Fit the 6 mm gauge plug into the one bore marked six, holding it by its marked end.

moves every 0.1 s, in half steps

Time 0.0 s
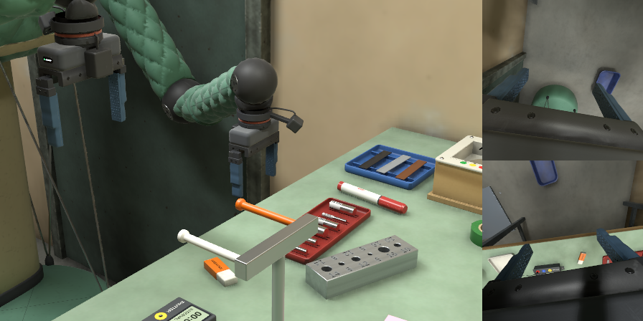C523 R444589477500600500557500582110e320550460 L504651565500600500443500418110e459641674

R499496503500500500460 L499498503
R499496504503504501460
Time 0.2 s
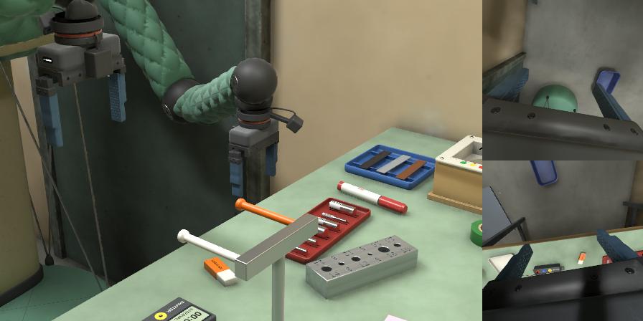C523 R444589477500600500557500582110e320550460 L504651565500600500443500418110e459641674

R502496506508510499460
R507498508515518499460
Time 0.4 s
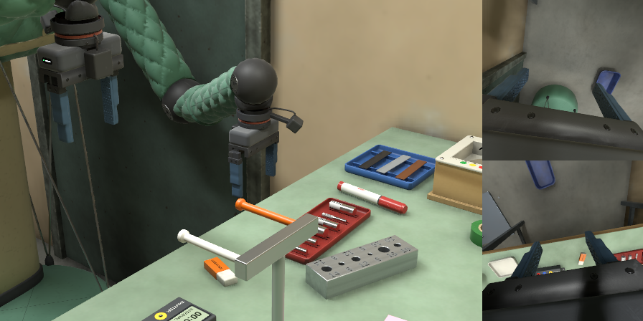C523 R444589477500600504561496579063e320550460 L504651565500600500443500418110e459641674

R509498508520526502460
R514498510522530503462
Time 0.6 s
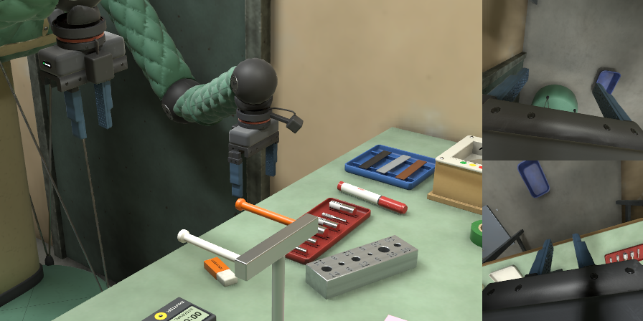C523 R445589478500599510567492574034e321551461 L504651565500600500443500418110e459641674

R516498512522532503500 L501496502
R520498510520532504500
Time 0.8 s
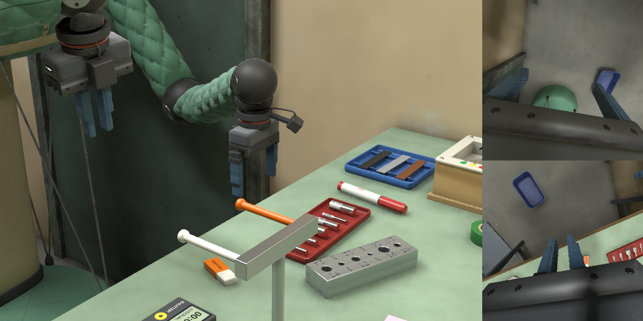C523 R447589479500598521578487561017e322553461 L504651564500600500443500418110e459641674

R525498511520532504500
R530500514518532505500
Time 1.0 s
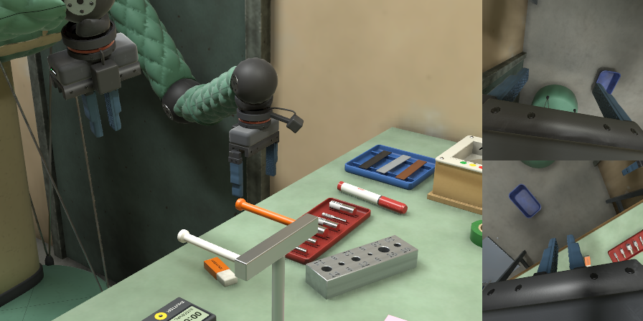C523 R451589480502596528585484550017e324554461 L504651565500600500443500418110e459641674

R535500512518534505500
R540500512518534505500
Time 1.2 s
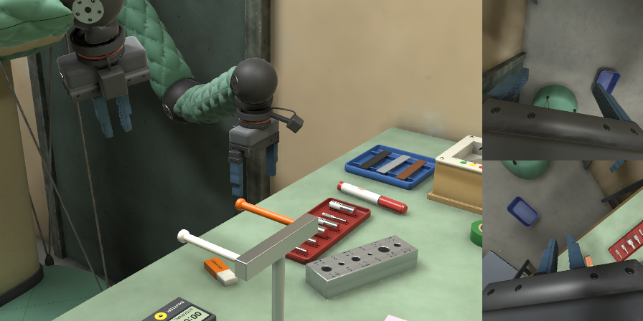C523 R453590481503595532589483541017e327556462 L504651565500600500443500418110e459641674

R544500513518534505500
R546502512516534505500
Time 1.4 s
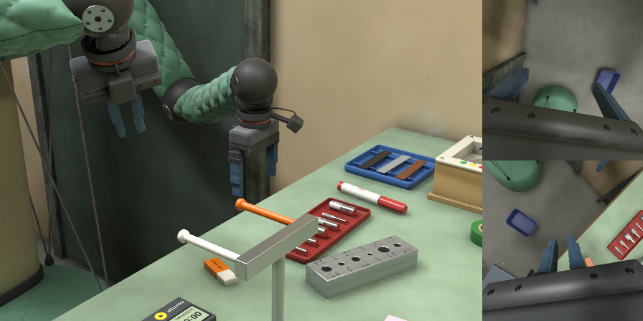C523 R459590482506592540595483525017e330558462 L504651565500600500443500418110e459641674

R551504515514534506500
R551504515514536506500
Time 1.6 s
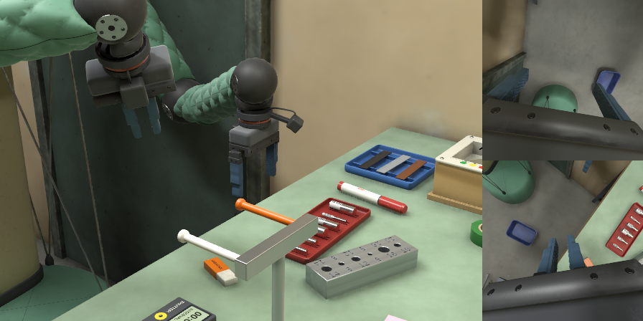C523 R464591483509590543598484514017e334560463 L504651565500600500443500418110e459641674

R551504515513536506500
R551506515513536506500
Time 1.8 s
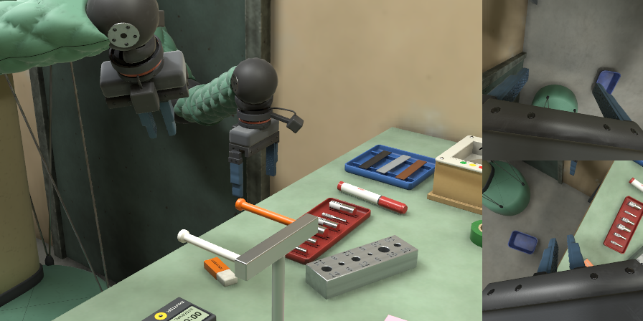C523 R469592484512588546599486500017e337561464 L504651565500600500443500418110e459641674

R554506516513536506500
R553506514511536507500
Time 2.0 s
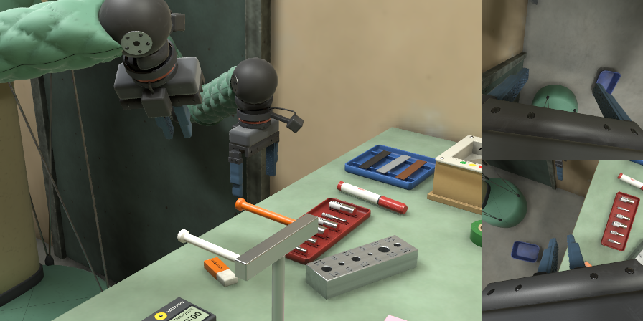C523 R475593485516586548598489486017e341563465 L504651565500600500443500418110e459641674

R554506516509536508500
R554508516509536508500
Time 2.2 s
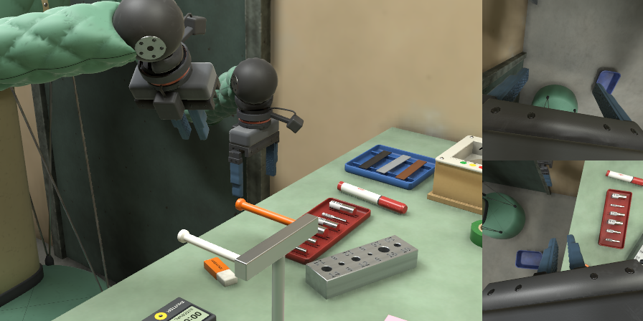C523 R481594487520585549596493473017e345564466 L504651565500600500443500418110e459641674

R554510518508536506500
R552512519506538506500
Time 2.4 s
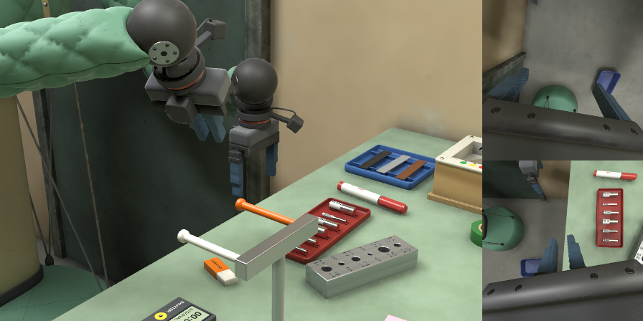C523 R487595489525584549591497460017e348566467 L504651565500600500443500418110e459641674

R552512517506538506500
R554514518506536506500
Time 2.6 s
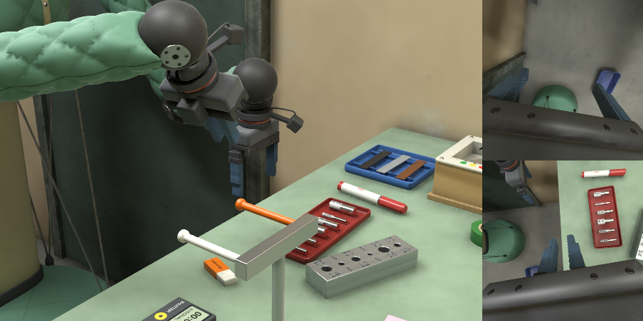C523 R495597490530583547583502444017e351567468 L504651565500600500443500418110e459641674

R555516520504538507500
R553518521502538506500
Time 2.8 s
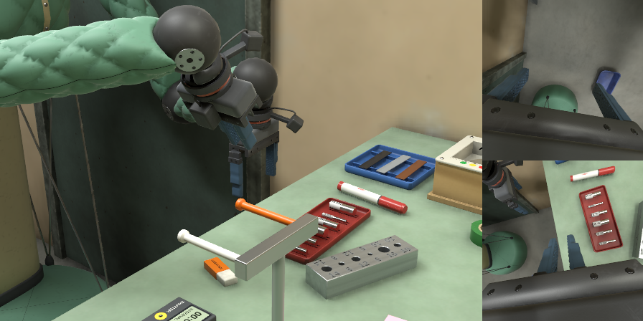C523 R501600492534583544574505433017e355568469 L504651565500600500443500418110e459641674

R551518521502538506500e542506514
R552522523502538506500
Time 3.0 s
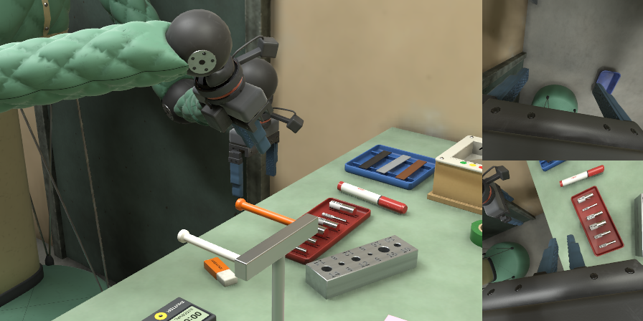C523 R505602494537584541567507426017e358569470 L504651565500600500443500418110e459641674

R549522522502540506500
R545526523499540504500
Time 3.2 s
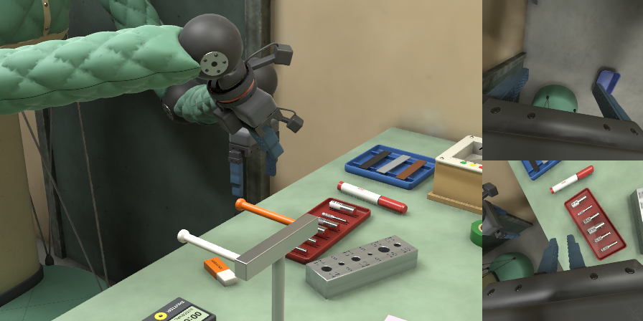C523 R512605497541584534551509415017e362570471 L504651565500600500443500418110e459641674

R543526522499540503500
R538526521499538503500
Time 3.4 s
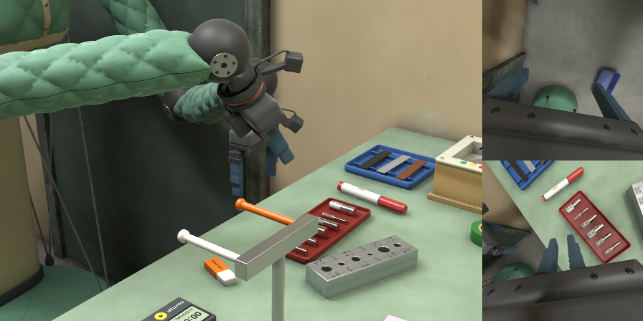C523 R516609499545585527538509408017e365571473 L504651565500600500443500418110e459641674

R536526522496538501500
R531526517496538501500
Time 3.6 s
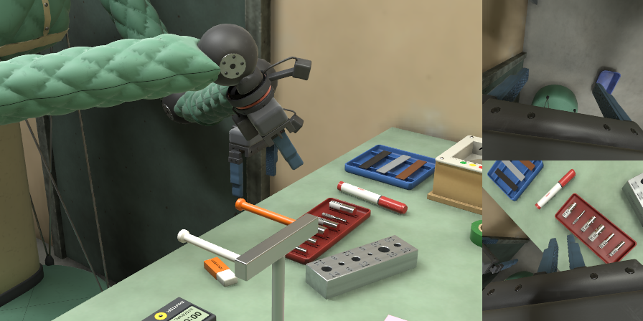C523 R519611500547586522528509405017e368572474 L504651565500600500443500418110e459641674

R528528516496538499500
R523526513495538497500
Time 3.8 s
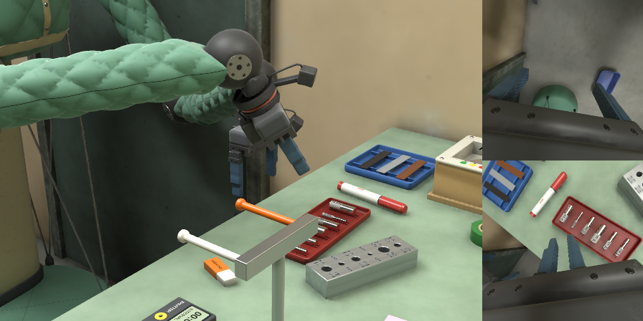C523 R523615502550586512511507401017e370573476 L504651565500600500443500418110e459641674

R520526510493540498500
R518524509492538496500
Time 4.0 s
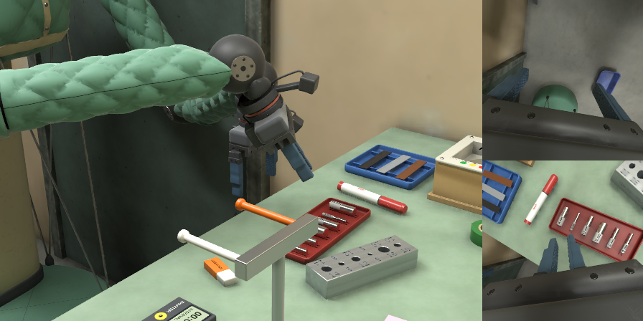C523 R525618503552586502496505400017e372575477 L504651565500600500443500418110e459641674

R514522506494538494500
R513522502493538492500
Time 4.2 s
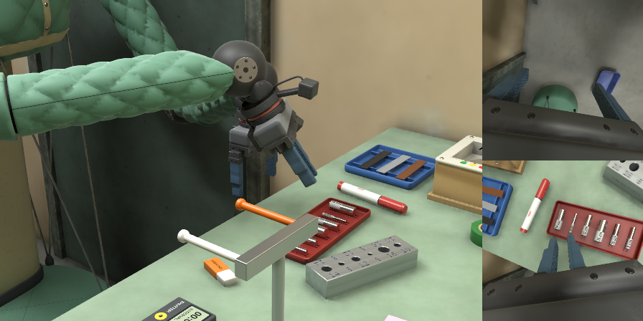C523 R527621503554584493482503402017e373578479 L504651565500600500443500418110e459641674

R511518501491536492500
R508516499491536490500
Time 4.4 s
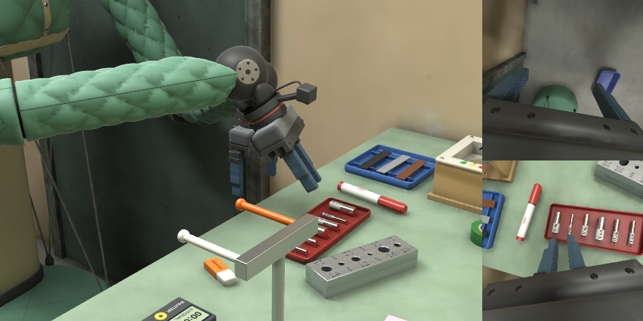C523 R528623503554583486472501404017e375581481 L504651565500600500443500418110e459641674

R507512496490538489500
R504510494491536486500
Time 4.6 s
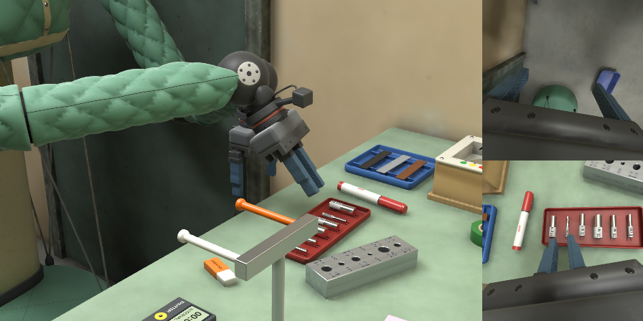C523 R529625502555580475459500409017e376584483 L504651565500600500443500418110e459641674

R504504494491534484500
R502502493491530486500
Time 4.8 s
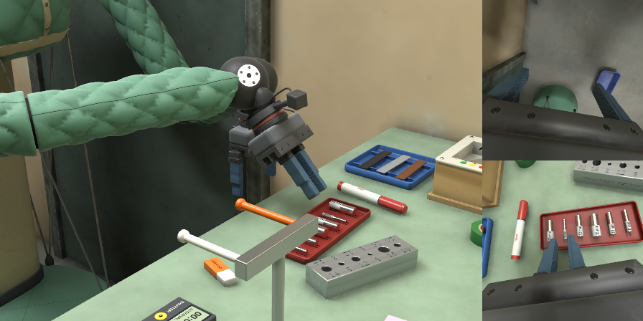C523 R529626501556574463445500417017e377587486 L504651565500600500443500418110e459641674

R501500497492522490500
R500498500496512493500
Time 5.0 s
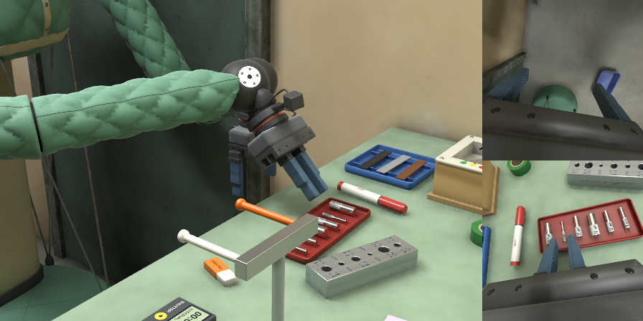C523 R530626500555572458439500421017e378589487 L504651565500600500443500418110e459641674

hold
hold
hold
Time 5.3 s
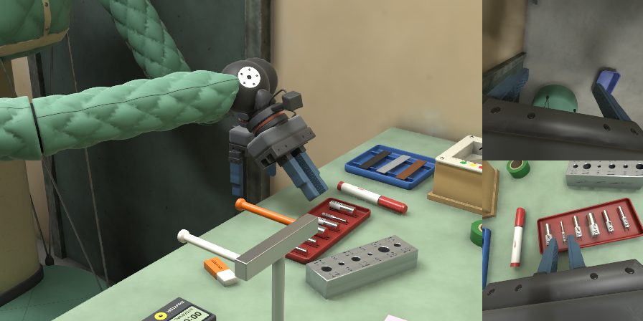C523 R530626500556571457439500421017e378590488 L504651565500600500443500418110e459641674

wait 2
R499494503
hold
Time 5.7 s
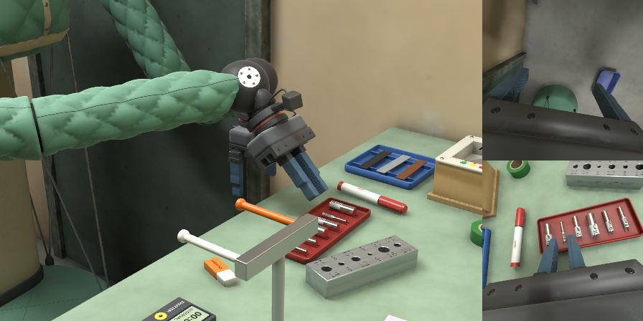C523 R529626500556571457439500421017e378590488 L504651565500600500443500418110e459641674

hold
hold
R504502499
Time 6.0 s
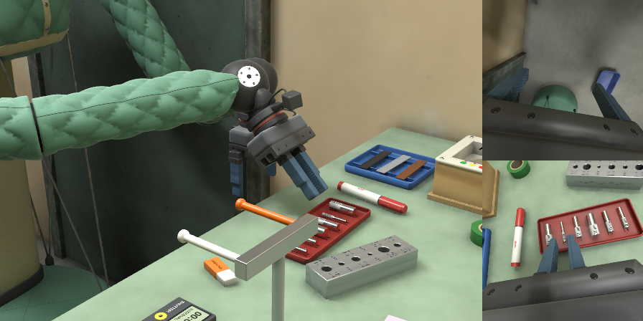C523 R530626500556571457439500421017e378590488 L504651565500600500443500418110e459641674

R507508496
R511512494
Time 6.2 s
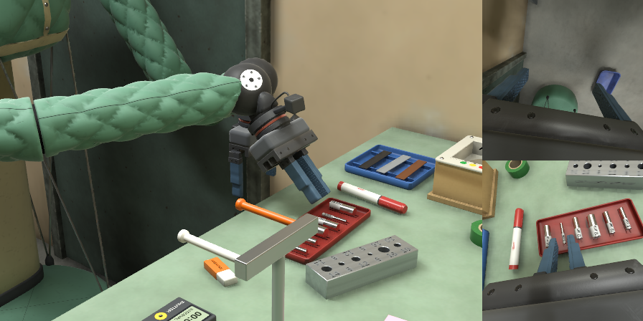C523 R531627499555571457439500421017e378590488 L504651565500600500443500418110e459641674

R513512494
R510514492
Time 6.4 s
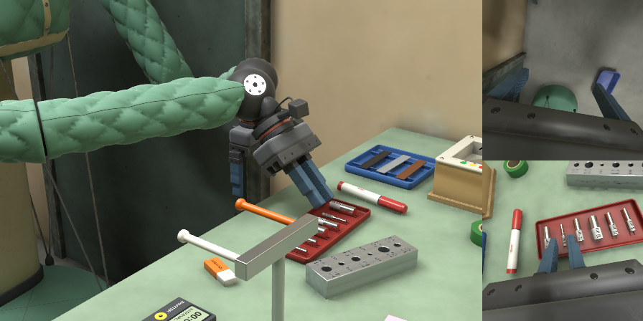C523 R532629498555571457439500421017e379590489 L504651565500600500443500418110e459641674

R507512496
R506508498
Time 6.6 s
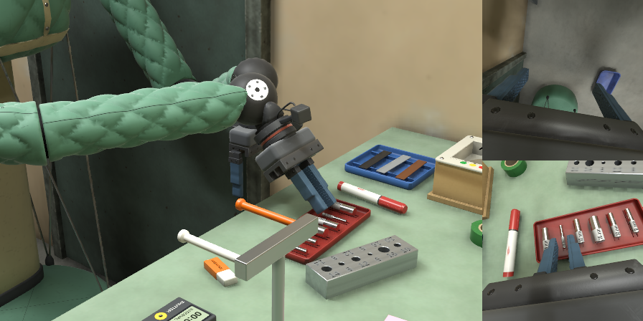C523 R533631498555571457439500421017e380591489 L504651565500600500443500418110e459641674

R504506499
R500504500
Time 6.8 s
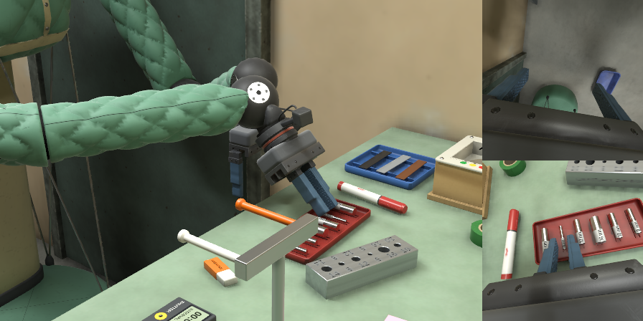C523 R533632497555571457439500421017e380591490 L504651565500600500443500418110e459641674

R499502503
hold
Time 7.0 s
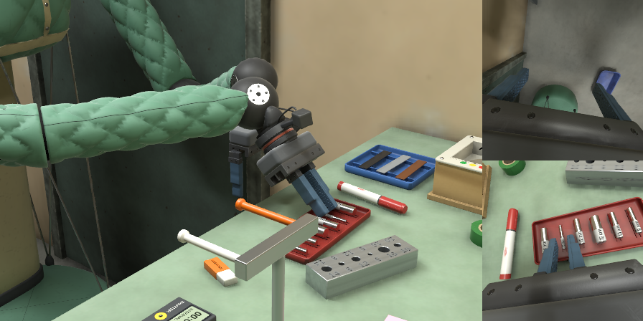C523 R533632497556571457439500421017e380591490 L504651565500600500443500418110e459641674

hold
hold
R501496502499498498483
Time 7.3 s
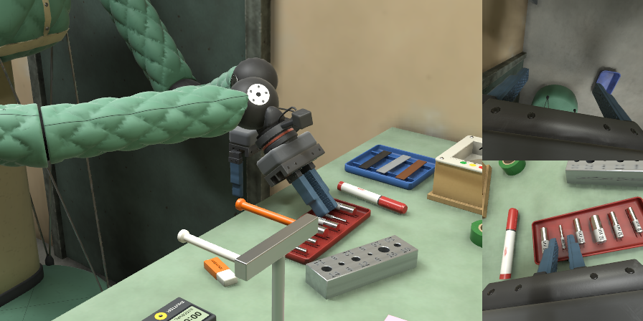C523 R533632497556571457439500421017e380591490 L504651565500600500443500418110e459641674

hold
hold
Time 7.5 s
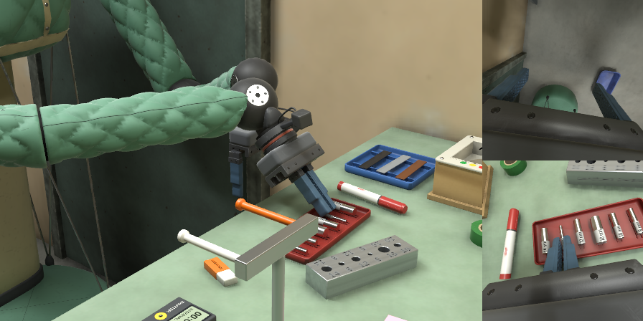C523 R533632497556571458439501420005e380591490 L504651565500600500443500418110e459641674

hold
hold
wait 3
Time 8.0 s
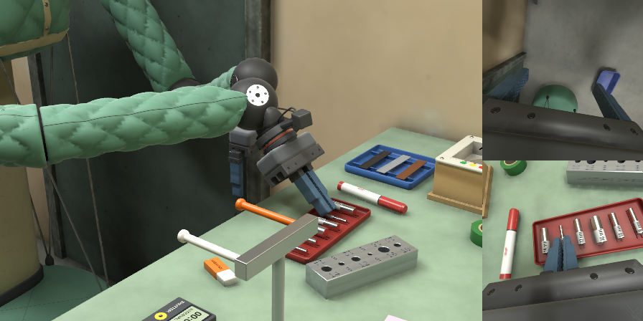C523 R533632497556571458439501420005e380591490 L504651565500600500443500418110e459641674

R499484503
R499472503500502500500
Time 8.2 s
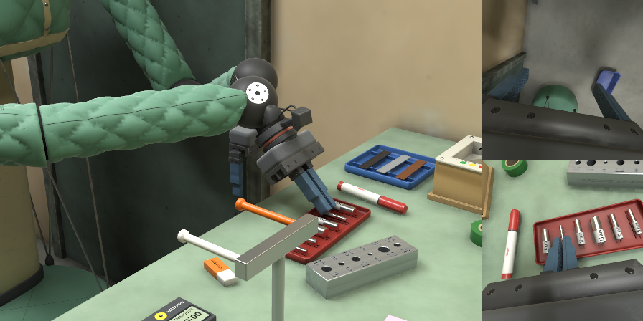C523 R533630497556571457439501421005e380591490 L504651565500600500443500418110e459641674

R498468501504506501500
R499468498513510500500
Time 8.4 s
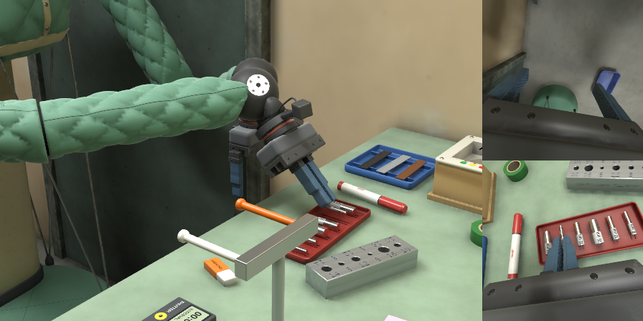C523 R533627497555572458437503422005e380590489 L504651565500600500443500418110e459641674

R500466494520518498500
R501466489524522496500
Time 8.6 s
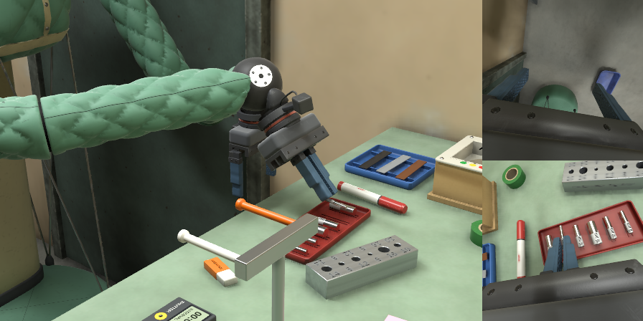C523 R534624496553575460432510428005e381590489 L504651565500600500443500418110e459641674

R501466485526524496500e520496508
R502468480528526495500e521494508
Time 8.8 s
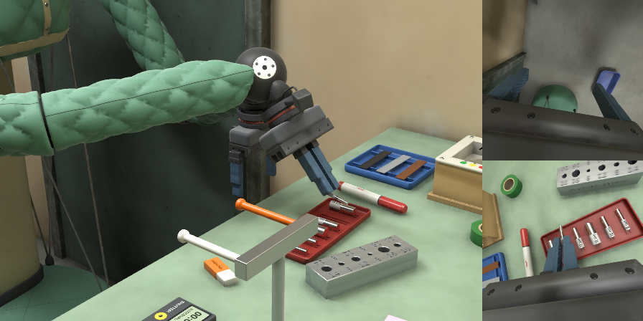C523 R534621494551578463425518436005e382590490 L504651565500600500443500418110e459641674

R503470478528526497500
R505472475528524497500
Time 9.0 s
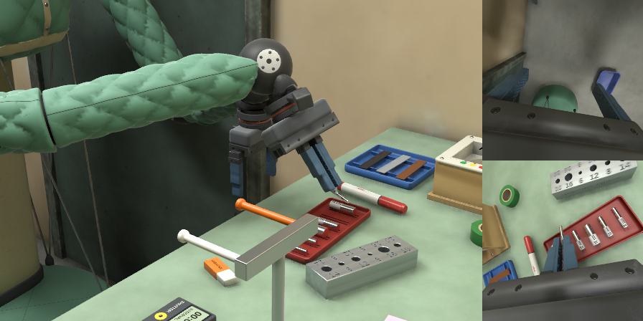C523 R534618491548581467420526446005e383589490 L504651565500600500443500418110e459641674

R504474473528524495500
R505478471528524495500
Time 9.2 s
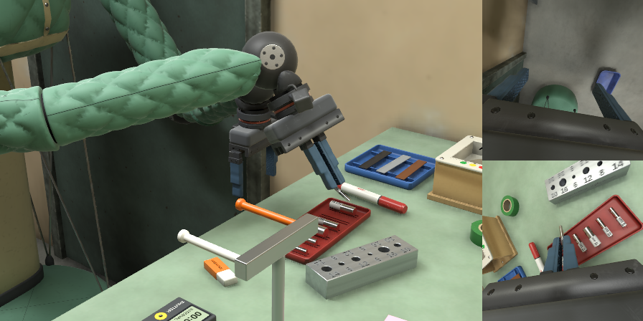C523 R535616489547583471417531454005e384589491 L504651565500600500443500418110e459641674

R505480471526524496500
R505482469527526498500
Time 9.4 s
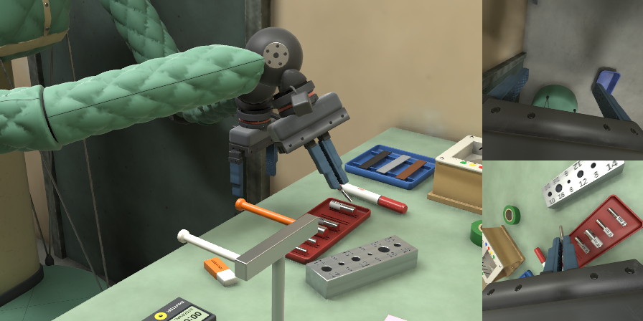C523 R536615485546585475414536465005e386589491 L504651565500600500443500418110e459641674

R505484469528524497500
R507486468528524495500
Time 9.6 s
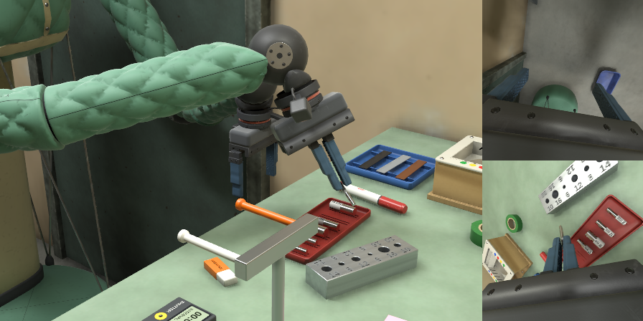C523 R536613481544588482411541480005e387589492 L504651565500600500443500418110e459641674

R507488468528526495500
R507488468526524496500
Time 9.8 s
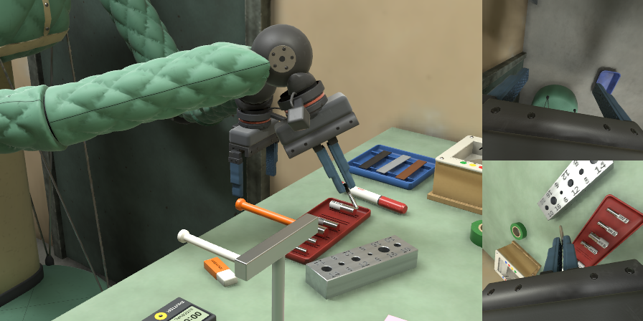C523 R537613478544588486410543490005e388589493 L504651565500600500443500418110e459641674

R507490468526524496500
R507492468528524495500
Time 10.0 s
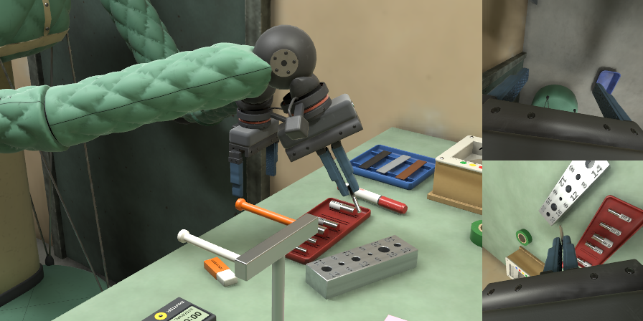C523 R538612473545589492411545506005e390589494 L504651565500600500443500418110e459641674

R505494469528524495500
R507494468528526495500
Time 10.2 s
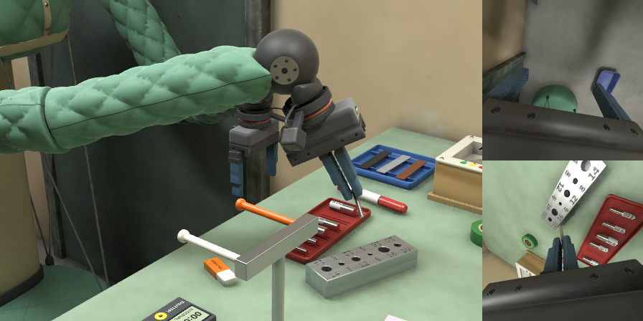C523 R539612470545589496412545516005e391588495 L504651565500600500443500418110e459641674

R507498468527526498500
R505498471528524497500
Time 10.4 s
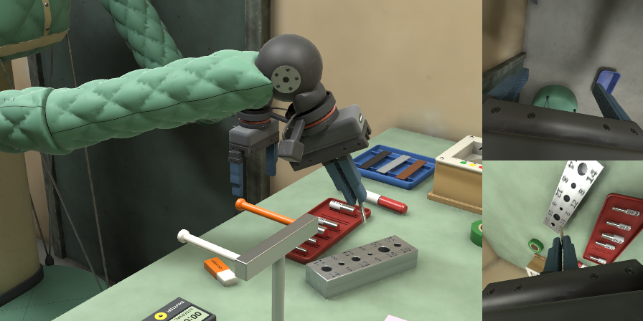C523 R539612467546589501415544529005e393588496 L504651565500600500443500418110e459641674

R504500473528524495500
R505502475528526495500
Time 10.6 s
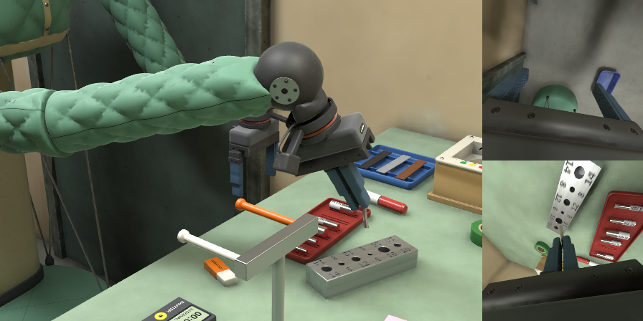C523 R540612463548587508420541544005e394588497 L504651565500600500443500418110e459641674

R504504480526526496500
R505504482526524496500
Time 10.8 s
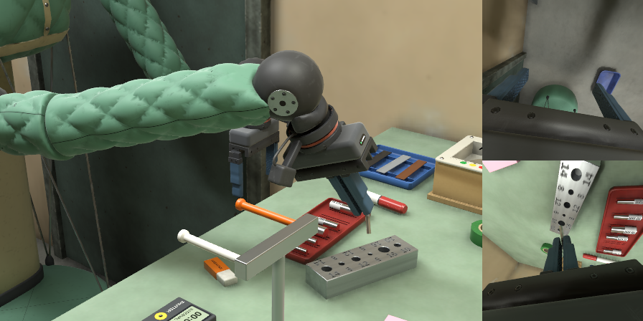C523 R541613460551586512425537556005e395588497 L504651565500600500443500418110e459641674

R503506484528524495500
R502506487528524495500
